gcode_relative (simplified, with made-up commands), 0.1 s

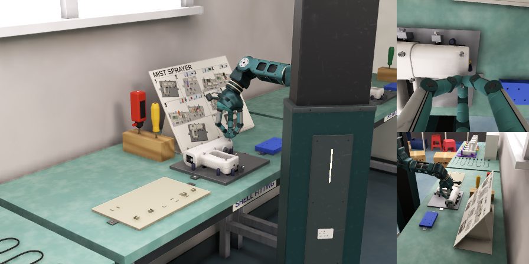R 256 220 86, 0 0 -100, 31 -95 0, 0, tips 0 -9 151, 6 3 152, -7 4 152. Base. Camera -1553 505 674, 95 -9 -30, -10 -100 0

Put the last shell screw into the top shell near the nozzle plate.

G91 G1 X0.3 Y0.0 Z-1.6
M100 (middle) -0.8 -0.4 1.0
